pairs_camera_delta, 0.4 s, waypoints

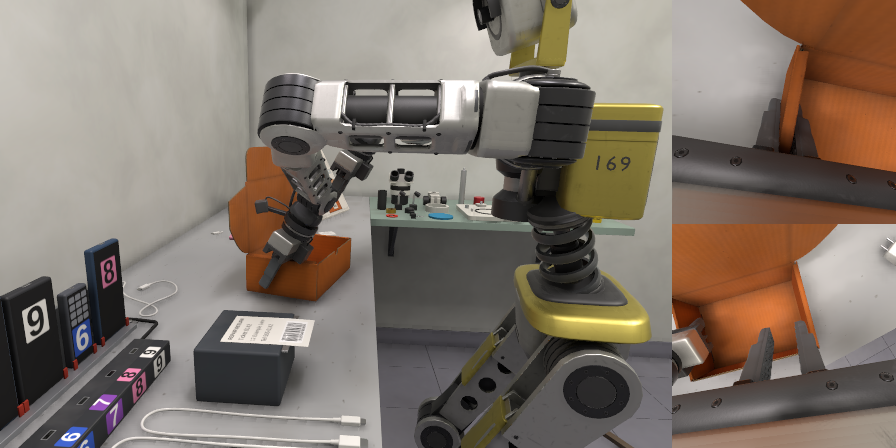R -8 -62 1007, -46 78 42, 37 -26 89, 25. L -140 115 889, -50 81 30, 33 -15 93, 10. Base. Camera 354, 2 -97 -23

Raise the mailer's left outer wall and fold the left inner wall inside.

R: position x=+0 y=+0 z=+0 | L: position x=-3 y=+4 z=-1 rotation rx=-1.1 ry=-1.1 rz=-0.1 grip=-3 | base forward=+0 left=+0 turn_left=+0.0
